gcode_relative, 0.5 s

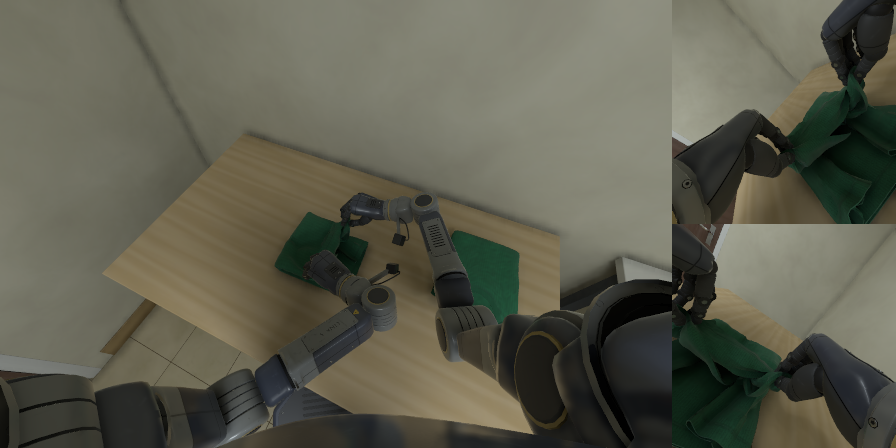R 544 -90 884, 16 47 -87, 42 76 49, 0, tips 15 39 124, 21 51 126, 3 49 125, -13 47 121, -28 49 109. L 403 2 885, 31 34 -89, -74 -50 -45, 0, tips 17 -38 124, 22 -54 127, 9 -53 127, -13 -47 121, -28 -49 109. Base. Camera 103 -9 1548, 55 -6 -83, -11 -99 0

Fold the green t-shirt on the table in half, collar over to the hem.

T1 G91 G1 X-13.0 Y-21.0 Z-31.5 A1.7 B-1.3 C0.0 S0.0
T2 G91 G1 X-12.5 Y-21.5 Z-31.3 A1.8 B-1.0 C0.1 S0.0
